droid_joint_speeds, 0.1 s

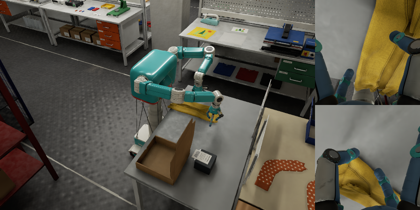R joints 98 28 -95 56 -71 78 38, 585 -119 899, -1 0 -100, -100 -9 1, 38, tips 0 -26 123, 94 0 111, 0 25 123, -94 0 111. L joints 92 41 -85 114 -88 77 63, 371 88 881, -1 1 -100, 88 -47 -1, 82, tips 0 51 123, 96 0 109, 0 -45 123, -96 0 109. Torso joints 392. Base. Camera 843 -1386 2131, -38 65 -66, 87 49 -3

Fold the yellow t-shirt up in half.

[-0.02, -0.04, -0.03, -0.07, 0.03, -0.02, 0.32, 0.70, 0.000, 0.000, 0.000, 0.000, 0.000, 0.000, 0.000, 0.000, 0.000, 0.000, 0.000, 0.000, 0.05, 0.09, -0.13, -0.27, 0.06, -0.11, -0.18, 0.49, 0.000, -0.019, 0.000, 0.000, 0.000, 0.000, 0.000, 0.034, 0.000, 0.000, 0.000, 0.000, 0.003, 0.000, 0.000, 0.00]
